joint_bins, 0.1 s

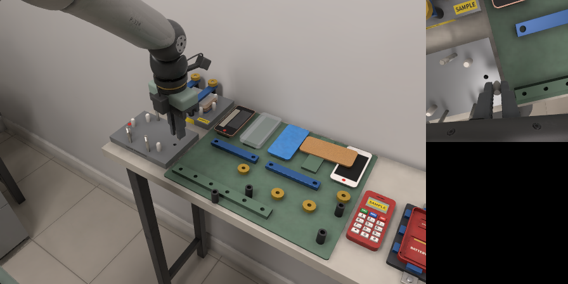R joints 15 32 14 101 -10 49 13, 560 -38 922, 0 0 -100, -17 -99 0, 11. Torso joints 499. Base. Camera 98 -479 1439, 60 45 -66, 57 -82 -4

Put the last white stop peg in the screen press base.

127 130 128 129 127 125 129 1 128 128 128 128
